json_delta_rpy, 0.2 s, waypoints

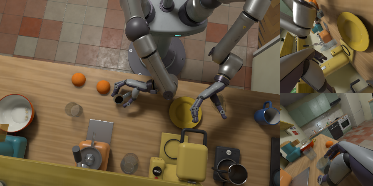R 559 -240 53, 66 -64 -39, -69 -72 0, 60, tips 16 14 137, 26 89 138, 5 93 138, -15 91 134. L 644 151 164, 98 14 -11, -14 99 0, 106, tips 17 12 136, 28 -115 137, 5 -116 138, -18 -116 134. Camera 709 -143 1099, -17 0 -99, -3 100 0

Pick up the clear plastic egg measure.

{"right": {"position": {"x": 0.0, "y": 0.0, "z": 0.1}, "rotation": {"roll": 0.1, "pitch": -0.2, "yaw": 0.4}, "grip": 0.44, "thumb": {"thumb_x": 0.0, "thumb_y": 5.4, "thumb_z": 0.0}, "index": {"index_x": -0.3, "index_y": -8.3, "index_z": 0.0}, "middle": {"middle_x": 0.0, "middle_y": -8.5, "middle_z": 0.0}, "ring": {"ring_x": 0.3, "ring_y": -8.7, "ring_z": 0.0}}, "left": {"position": {"x": 0.0, "y": 0.1, "z": 0.0}, "rotation": {"roll": 0.1, "pitch": 0.5, "yaw": 0.0}, "thumb": {"thumb_x": 0.0, "thumb_y": -0.1, "thumb_z": 0.0}, "middle": {"middle_x": 0.0, "middle_y": 0.1, "middle_z": 0.0}}}
